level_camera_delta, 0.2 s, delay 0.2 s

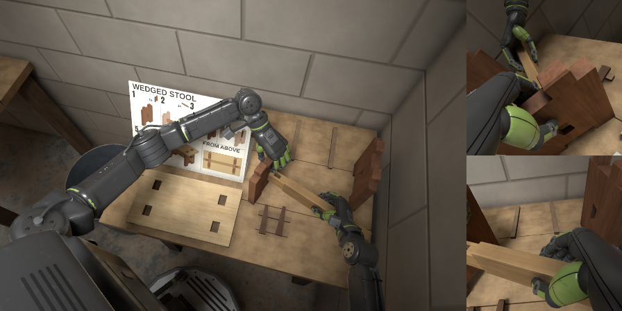R 238 922 298, -54 75 39, 58 -1 82, 21, tips 18 35 123, 23 70 125, 4 70 124, -12 82 122, -28 84 109. L 87 877 422, -2 100 -7, -74 3 68, 18, tips 20 -37 123, 23 -70 125, 4 -68 124, -12 -81 122, -27 -82 109. Base. Camera 1036, -2 89 46, 100 2 0

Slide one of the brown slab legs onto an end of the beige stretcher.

R490499511500499500485t501521491i499490497m500491496r500500500 L499504500500500501485t500474488i499515496m500512495r500500500 B500500500
